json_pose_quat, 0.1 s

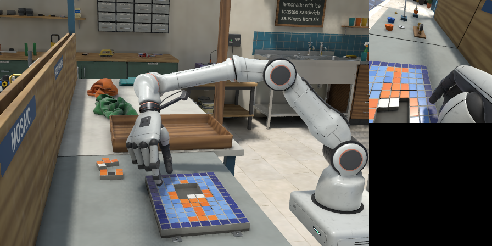R 667 17 76, -28 14 -95, 43 90 1, 49, tips 21 17 177, 21 113 178, 9 62 105, -14 57 94, -31 55 85. Base. Camera 819 1122 549, -18 -95 -27, -98 18 4
{"arm": {"position": [0.667, 0.017, 0.076], "rotation": [0.151, -0.220, -0.963, -0.038], "gripper": 0.049, "thumb": [0.021, 0.017, 0.177], "index": [0.021, 0.113, 0.178], "middle": [0.009, 0.062, 0.105], "ring": [-0.014, 0.057, 0.094], "little": [-0.031, 0.055, 0.085]}, "base": [0.000, 0.000, 0.000]}

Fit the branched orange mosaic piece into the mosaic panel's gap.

{"arm": {"position": [0.676, -0.001, 0.080], "rotation": [0.150, -0.294, -0.943, -0.052], "gripper": 0.045, "thumb": [0.021, 0.022, 0.176], "index": [0.022, 0.107, 0.178], "middle": [0.009, 0.062, 0.104], "ring": [-0.014, 0.057, 0.093], "little": [-0.030, 0.056, 0.084]}}
